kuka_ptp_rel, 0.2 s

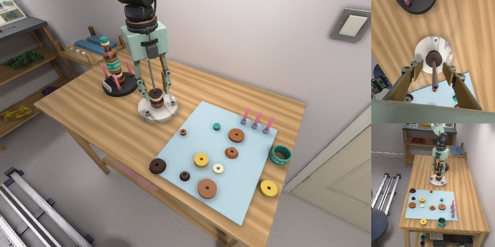R joints -9 40 108 0 32 129, 762 110 117, 0 0 -100, 87 -50 0, 71. Torso joints 151. Camera 365 -294 567, 53 36 -76, 53 -85 -3

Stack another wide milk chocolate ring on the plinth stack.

PTP_REL {A1 2.72, A2 -1.91, A3 3.49, A4 0.02, A5 -1.61, A6 -2.74}
